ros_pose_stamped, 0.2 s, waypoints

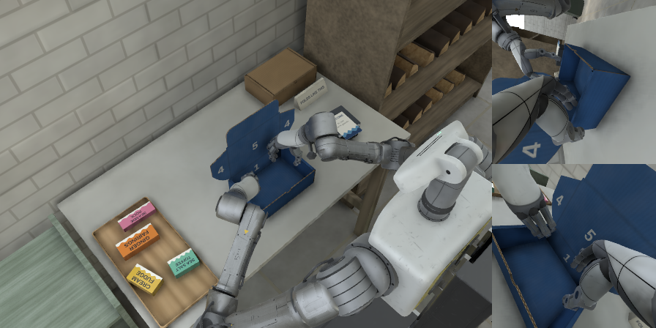R 562 -61 906, 1 0 -100, 90 43 1, 59, tips 12 13 134, 24 89 135, 6 89 135, -13 93 131. L 590 121 880, 64 -7 -77, 6 100 -3, 46, tips 14 -20 134, 25 -82 135, 7 -82 135, -11 -83 131. Base. Camera -86 624 2173, 46 -37 -81, -67 -74 -4
right_pose: {position: {x: 0.5624, y: -0.0609, z: 0.9062}, orientation: {x: 0.533, y: 0.846, z: 0.002, w: 0.005}}
right_gripper: {position: 0.0591}
right_thumb: {thumb_x: 0.0125, thumb_y: 0.0134, thumb_z: 0.1340}
right_index: {index_x: 0.0245, index_y: 0.0888, index_z: 0.1353}
right_middle: {middle_x: 0.0065, middle_y: 0.0887, middle_z: 0.1352}
right_ring: {ring_x: -0.0125, ring_y: 0.0927, ring_z: 0.1309}
left_pose: {position: {x: 0.5896, y: 0.1213, z: 0.8797}, orientation: {x: 0.025, y: 0.939, z: -0.027, w: 0.341}}
left_gripper: {position: 0.0461}
left_thumb: {thumb_x: 0.0136, thumb_y: -0.0198, thumb_z: 0.1337}
left_index: {index_x: 0.0245, index_y: -0.0818, index_z: 0.1351}
left_middle: {middle_x: 0.0067, middle_y: -0.0823, middle_z: 0.1351}
left_ring: {ring_x: -0.0114, ring_y: -0.0829, ring_z: 0.1312}
base: {forward: 0.0000, left: 0.0000, turn_left: 0.000}

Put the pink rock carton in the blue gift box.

right_pose: {position: {x: 0.5496, y: -0.0818, z: 0.9222}, orientation: {x: 0.503, y: 0.864, z: -0.001, w: 0.001}}
right_gripper: {position: 0.0595}
right_thumb: {thumb_x: 0.0129, thumb_y: 0.0132, thumb_z: 0.1347}
right_index: {index_x: 0.0244, index_y: 0.0883, index_z: 0.1359}
right_middle: {middle_x: 0.0064, middle_y: 0.0888, middle_z: 0.1353}
right_ring: {ring_x: -0.0118, ring_y: 0.0896, ring_z: 0.1310}
left_pose: {position: {x: 0.5854, y: 0.1249, z: 0.9112}, orientation: {x: 0.032, y: 0.972, z: -0.039, w: 0.227}}
left_gripper: {position: 0.0531}
left_thumb: {thumb_x: 0.0125, thumb_y: -0.0162, thumb_z: 0.1333}
left_index: {index_x: 0.0245, index_y: -0.0852, index_z: 0.1351}
left_middle: {middle_x: 0.0066, middle_y: -0.0856, middle_z: 0.1350}
left_ring: {ring_x: -0.0114, ring_y: -0.0863, ring_z: 0.1312}
base: {forward: -0.0003, left: 0.0000, turn_left: 0.000}
